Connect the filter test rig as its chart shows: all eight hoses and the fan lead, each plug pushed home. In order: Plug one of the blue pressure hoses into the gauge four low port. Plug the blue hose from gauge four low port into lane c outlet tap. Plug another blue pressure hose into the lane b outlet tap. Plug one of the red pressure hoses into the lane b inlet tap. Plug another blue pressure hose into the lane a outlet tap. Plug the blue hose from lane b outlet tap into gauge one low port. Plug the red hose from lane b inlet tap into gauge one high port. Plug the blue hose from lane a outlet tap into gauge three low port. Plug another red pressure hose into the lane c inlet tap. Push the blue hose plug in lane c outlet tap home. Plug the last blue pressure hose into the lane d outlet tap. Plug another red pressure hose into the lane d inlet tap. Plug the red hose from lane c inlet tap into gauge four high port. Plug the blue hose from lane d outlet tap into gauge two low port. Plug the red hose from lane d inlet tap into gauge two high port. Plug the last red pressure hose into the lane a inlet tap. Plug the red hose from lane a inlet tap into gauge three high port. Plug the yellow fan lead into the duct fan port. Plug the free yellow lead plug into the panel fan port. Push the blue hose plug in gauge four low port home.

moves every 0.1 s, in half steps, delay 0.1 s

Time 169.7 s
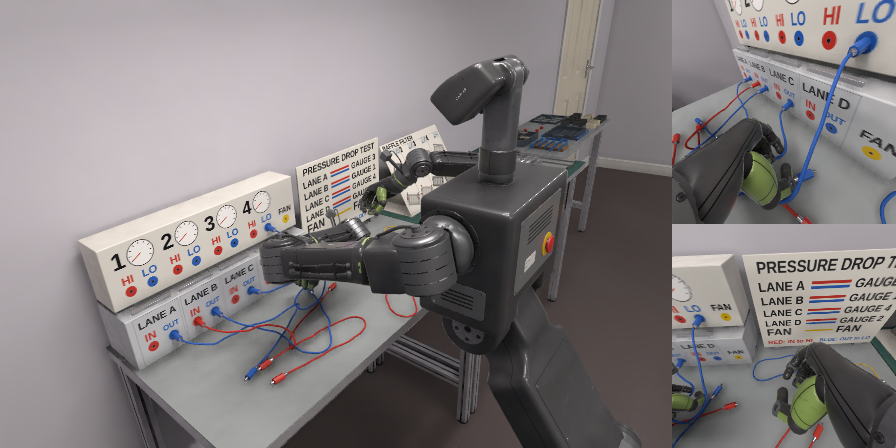C525 R513635559453582466453509588004t518533606i518561608m506543574r490540567l479539560e623607563 L469671525479589541590500544007t519466606i517431611m507456574r490460566l478461559e467612455

L525530509t499497499i502511495m500500499r500500499l501500499
L521516502t499493497i503517493m500500497r500500497l501500498
Lt499490495i504520491l501500497
Lm500500497r500500497
L513502502t499497498m500500497r500500497l500500498
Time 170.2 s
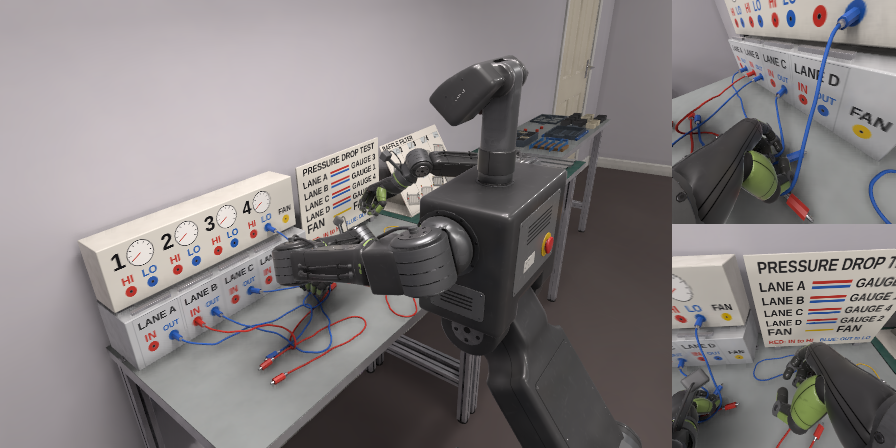C525 R513635559453582466453509588004t518533606i518561608m506543574r490540567l479539560e623607563 L471676527479589541589500545000t520456602i518435608m507456571r490460563l479460557e469614456

Lt500501501m500500497r500500497l500500498
L515500502i501512494m500500497r500500497l500500498
Lt499503502i501511495m500500497r500500497l501499498
Lt498503502i501509497m500500497l500499498
Lt498504503i501507498m500500497r500499498l500499498
